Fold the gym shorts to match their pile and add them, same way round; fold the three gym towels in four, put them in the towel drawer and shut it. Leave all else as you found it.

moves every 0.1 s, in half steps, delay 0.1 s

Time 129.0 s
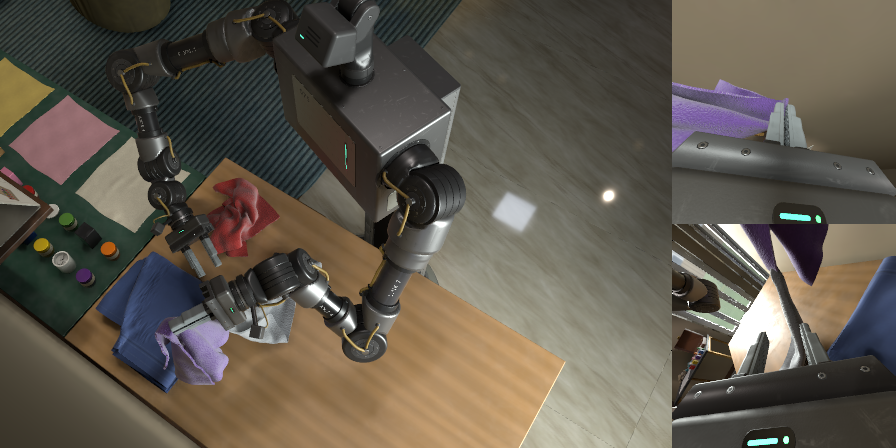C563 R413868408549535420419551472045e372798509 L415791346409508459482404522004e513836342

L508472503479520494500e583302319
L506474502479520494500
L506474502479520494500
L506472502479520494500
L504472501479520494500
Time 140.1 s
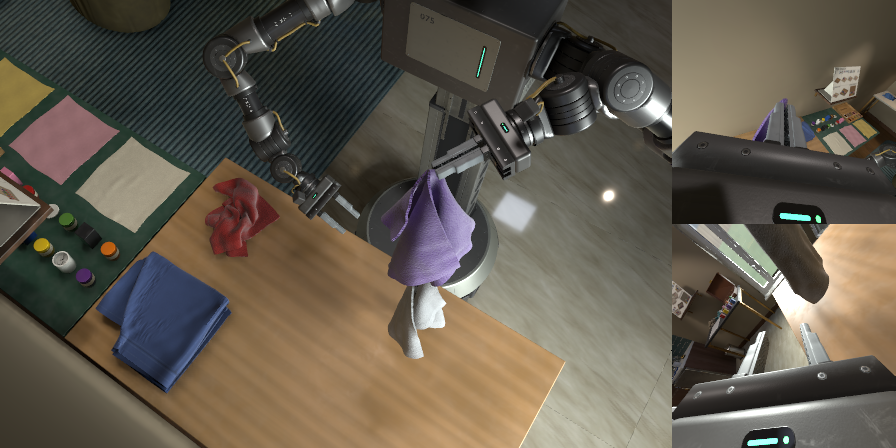C563 R501868439574535443434551445045e427798519 L532712382410525464463500593003e646726397

hold
hold
hold
hold
hold
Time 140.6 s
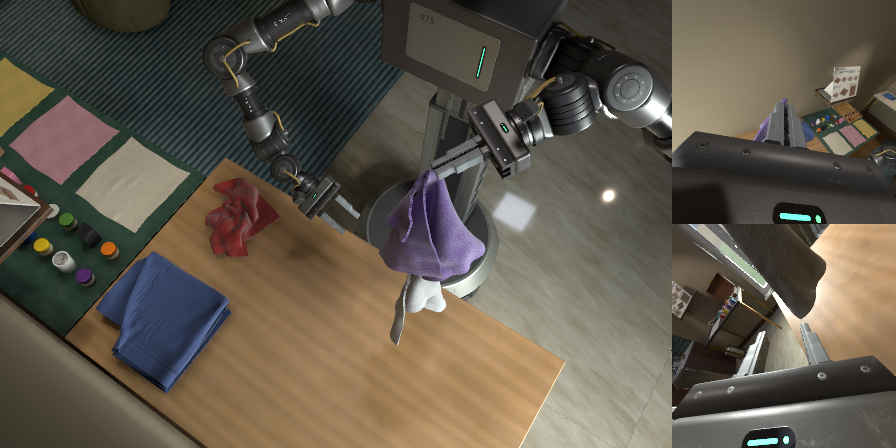C563 R501868438574535443434551445045e427799519 L532712382410525464463500593003e646726397

hold
hold
hold
hold
hold
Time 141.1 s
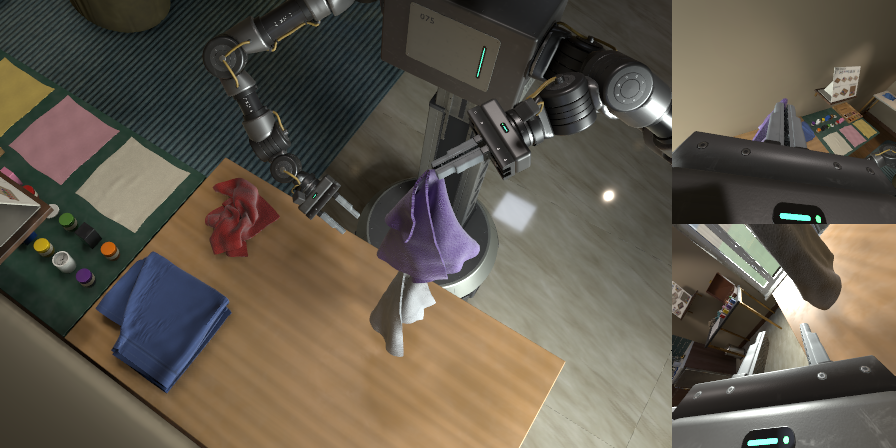C563 R501868438574535443434551445045e427798519 L532712381410525464463500593003e646726397

hold
hold
hold
hold
hold
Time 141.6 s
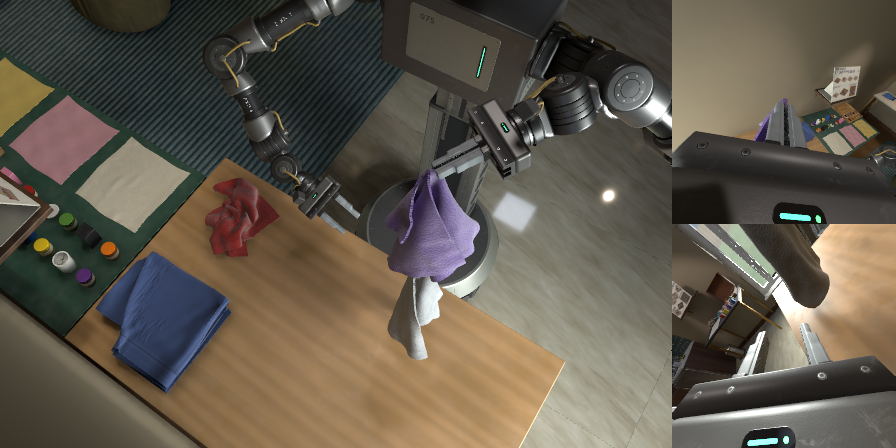C563 R501868438574535443434551445045e427798519 L532712382410525464463500593003e646726397

hold
hold
hold
hold
hold
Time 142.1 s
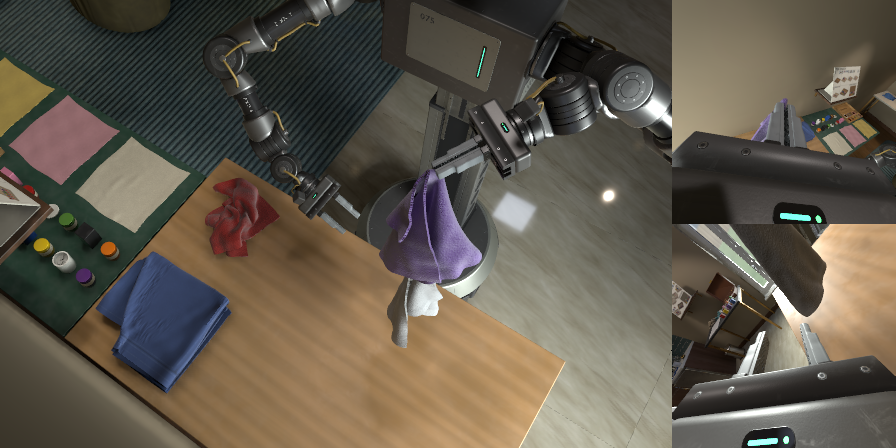C563 R501868439574535443434551445045e427798519 L532712382410525464463500593003e646726397

hold
hold
hold
hold
hold
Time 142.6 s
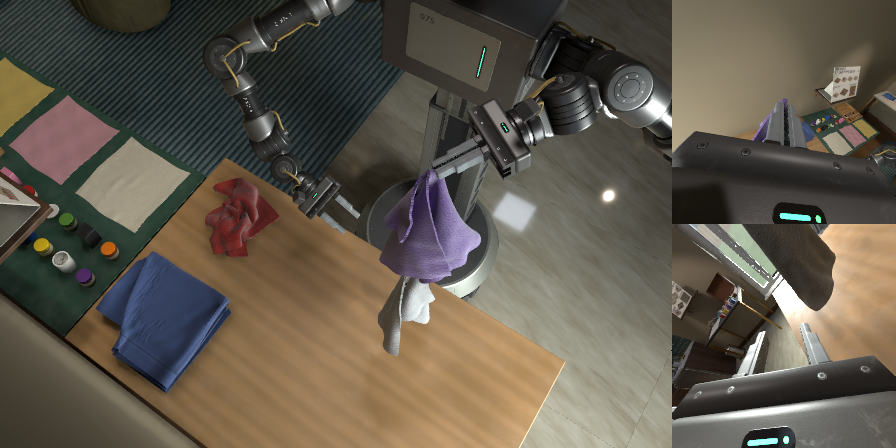C563 R501868439574535443434551445045e427798519 L532712382410525464463500593003e646726397

hold
hold
hold
hold
hold
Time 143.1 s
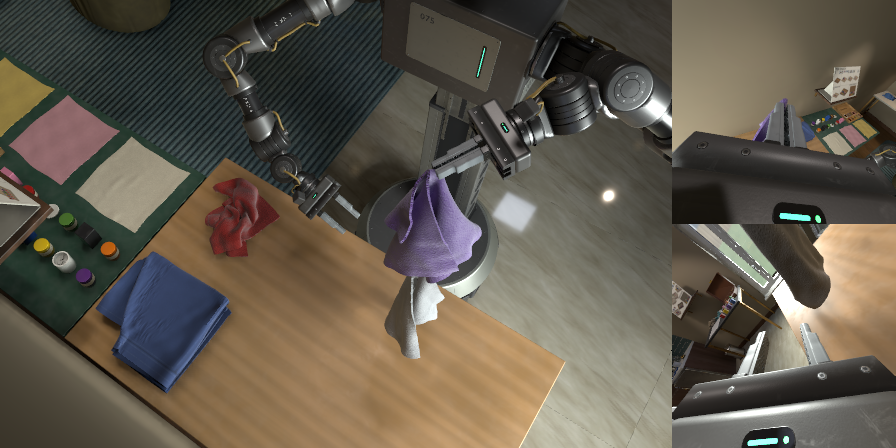C563 R501868439574535443434551445045e427798519 L532712382410525464463500593003e646726397

hold
hold
hold
hold
hold
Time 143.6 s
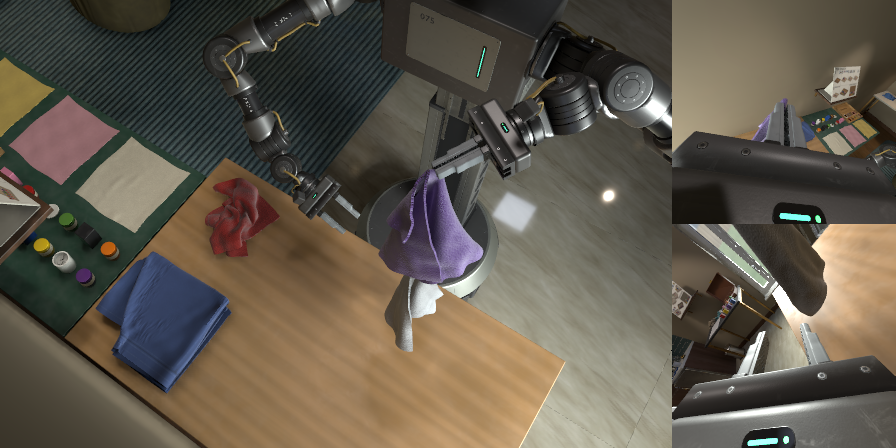C563 R501868439574535443434551445045e427798519 L532712382410525464463500593003e646726397

hold
hold
hold
hold
hold
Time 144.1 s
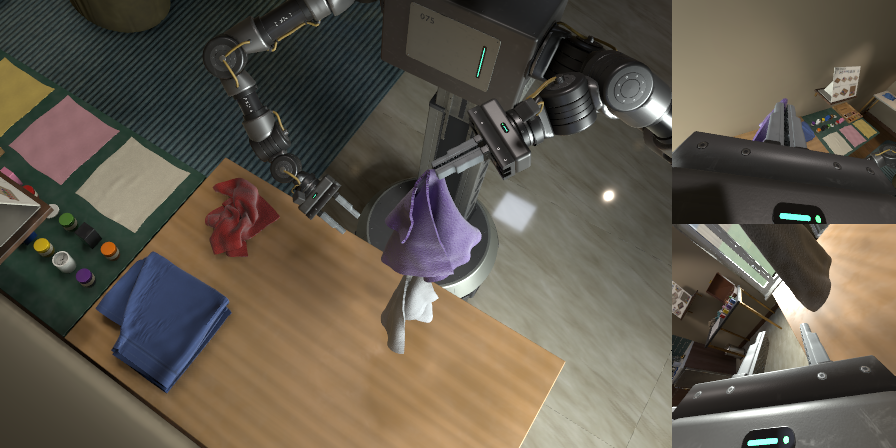C563 R501868438574535443434551445045e427798519 L532712382410525464463500593003e646726397

hold
hold
hold
hold
hold
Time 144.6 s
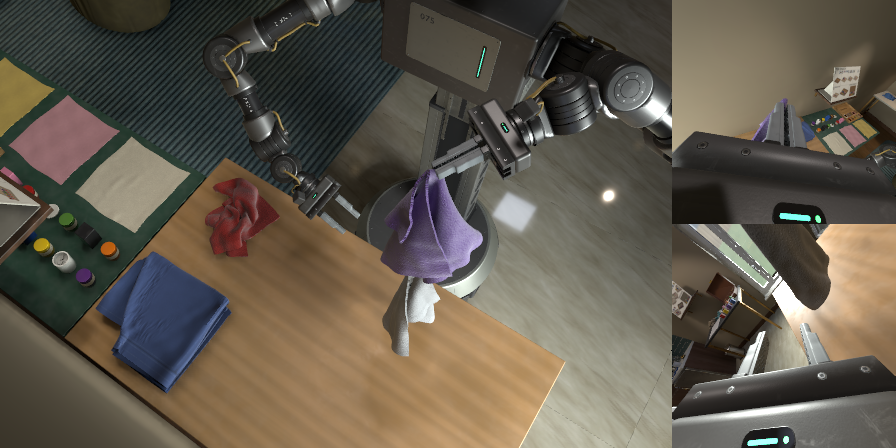C563 R501868439574535443434551445045e427798519 L532712382410525464463500593003e646726397

hold
hold
hold
hold
hold
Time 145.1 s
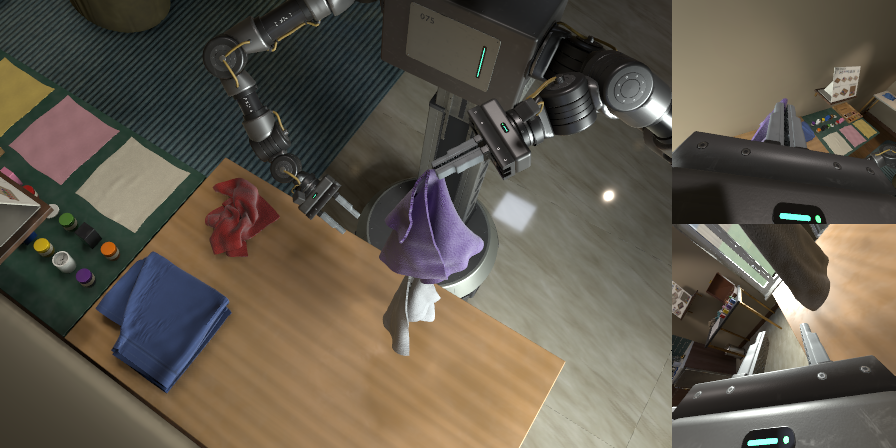C563 R501868439574535443434551445045e427798519 L532712382410525464463500593003e646726397

hold
hold
hold
hold
hold
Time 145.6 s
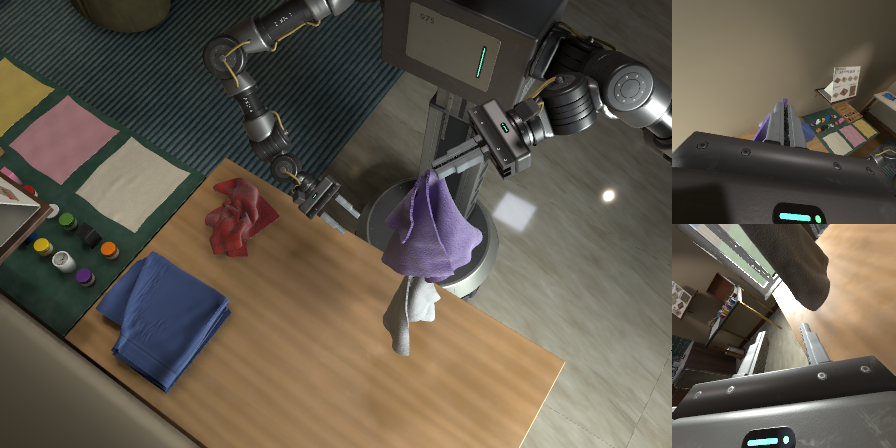C563 R501868439574535443434551445045e427798519 L532712382410525464463500593003e646726397

hold
L498498501496502500500
L498498501492504502500
L497496502486508504500
L498496504481512504500
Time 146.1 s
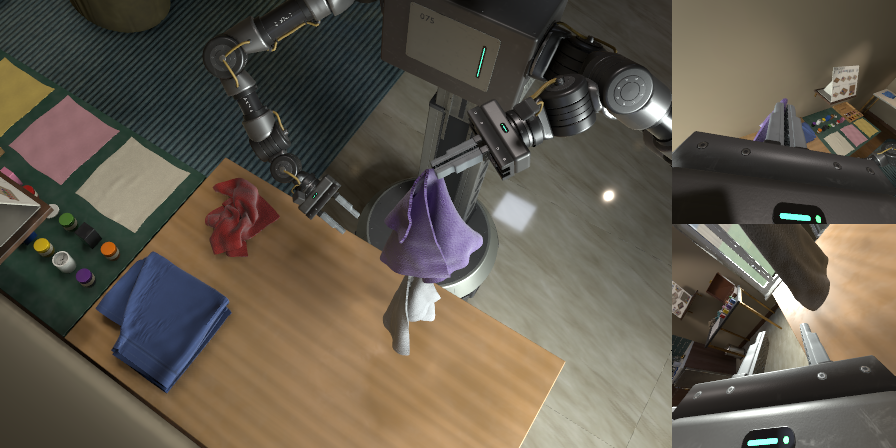C563 R501868439574535443434551445045e427798519 L532712382409522465466505594003e646728396

L498496504479514504500
L496496505477514505500
L493496504475516506500
L493496504475516506500
L496494505477516505500
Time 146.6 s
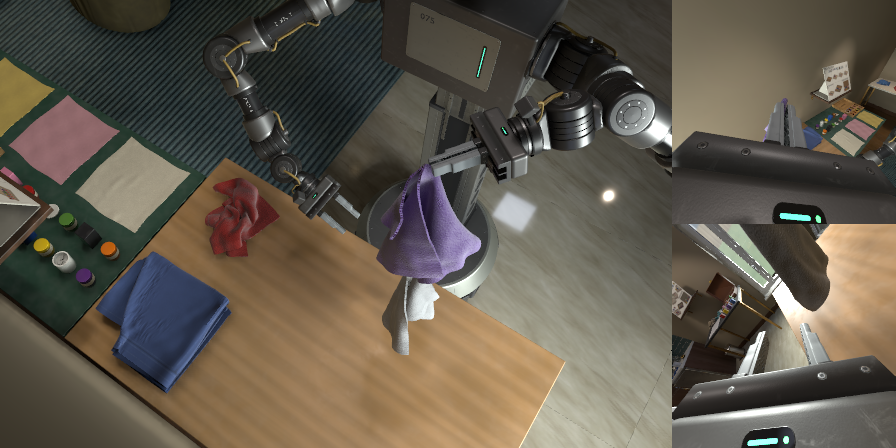C563 R501868439574535443434551445045e427798519 L530711383404512474478523595003e649735394

L496496505475516506500
L496496505475516506500
L496496505475516506500
L494496506477516505500
L494496506475516506500
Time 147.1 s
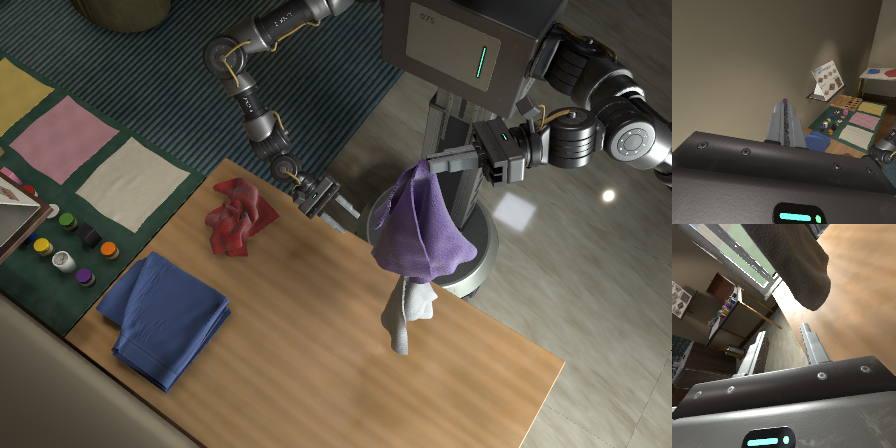C563 R501868438574535443434551445045e427798519 L529710384401504486489542590003e650741393

L494496506475516506500
L496496505475516506500
L497498507475516506500
L497498507477516505500e499506498
L497496507477516505500
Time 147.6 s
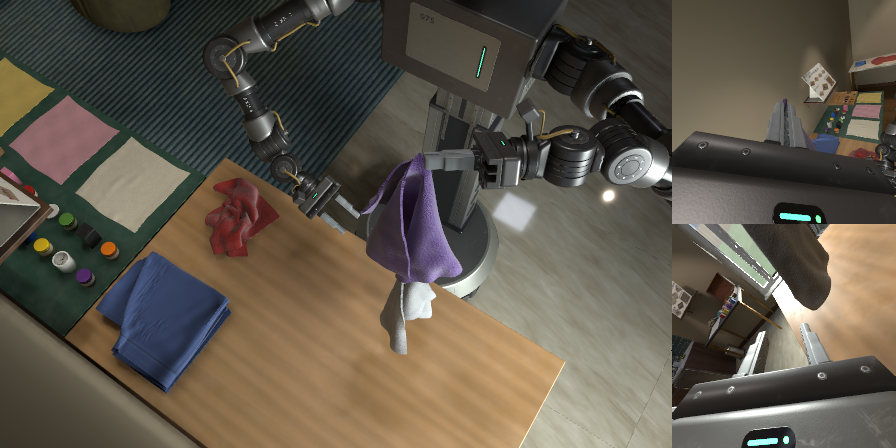C563 R501868438574535443434551445045e427798519 L528710385400498501499560580003e650745391

L497496507474516504500
L494498506474516504500
L494498506475516506500
L496500505477516505500
L497498507475516506500
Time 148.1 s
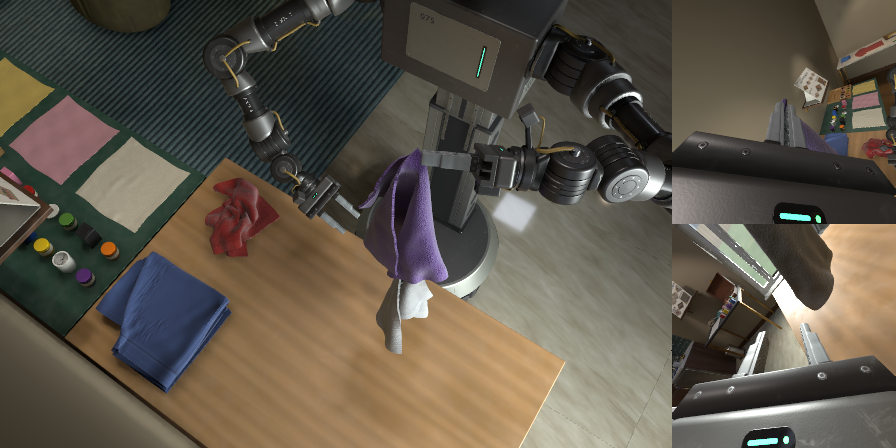C563 R501868438574535443434551445045e427798519 L527709386401496516507576565003e648746390

L497498507475516506500
L497498507475516506500
L497500507477516505500
L495498508477516505500
L497500507474516504500
